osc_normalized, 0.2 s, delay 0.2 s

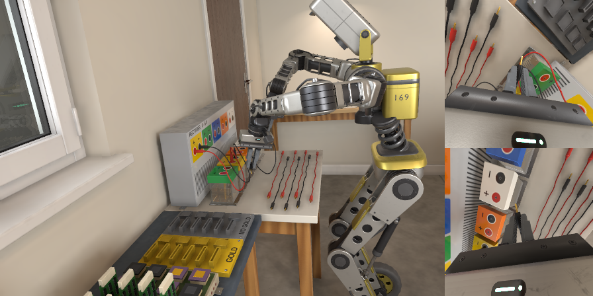R 448 -86 185, 35 -14 -93, -81 -54 -22, 11. L 439 265 153, 27 -5 -96, 89 41 23, 11. Base. Camera 144 1418 579, 31 -91 -29, -95 -29 -11

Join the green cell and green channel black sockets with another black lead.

[0.068, 0.149, 0.052, 0.057, -0.055, 0.190, 0.99, 0.043, -0.040, 0.044, -0.163, -0.105, 0.095, 0.98, 0.000, 0.000, 0.000]
